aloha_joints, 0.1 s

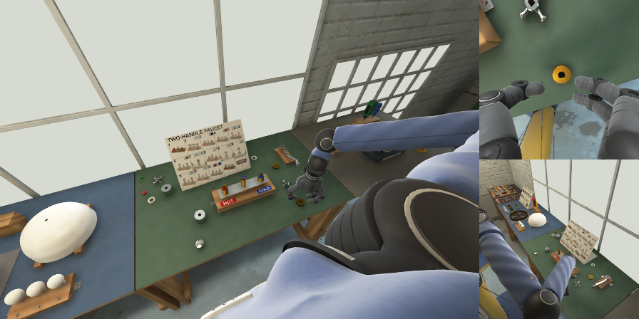R joints 95 97 -127 126 -63 -19 -118, 354 -590 53, 0 1 -100, -61 -79 -1, 48, tips 0 -36 159, 15 35 160, -15 35 160. Torso joints 872. Base. Camera 117 -57 840, 58 -40 -71, -57 -82 -1
[1.650, 1.697, -2.209, 2.202, -1.105, -0.326, -2.057, 0.32, 0.000, -0.036, 0.159, 0.015, 0.035, 0.160, -0.015, 0.035, 0.160, 0.872, 0.000, 0.000, 0.000]

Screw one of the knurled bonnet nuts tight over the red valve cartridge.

[1.623, 1.686, -2.231, 2.188, -1.050, -0.347, -2.084, 0.32, 0.000, -0.036, 0.159, 0.015, 0.035, 0.160, -0.015, 0.035, 0.160, 0.872, 0.000, 0.000, -0.001]
